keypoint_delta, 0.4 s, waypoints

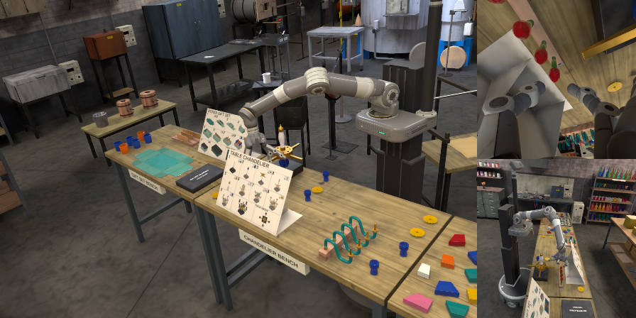R -16 944 1742, 10 96 -25, 98 -5 20, 38, tips 0 -32 175, 30 124 157, 0 29 178, -30 124 157. Base. Camera 1958, -6 46 89, 99 14 0

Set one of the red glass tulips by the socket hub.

R497520500505499501496500499t500501500i500500500m500499500r500500500 B500500500
